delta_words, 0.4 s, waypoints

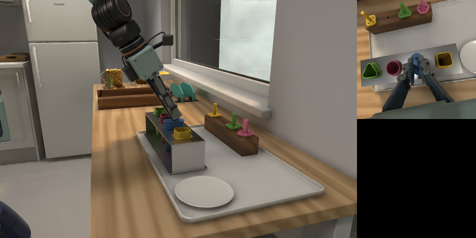R -17 192 716, 47 86 19, 39 -1 -92, 11. Camera 323, 0 29 96, 100 1 0

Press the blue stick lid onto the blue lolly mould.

R right 0 open 21
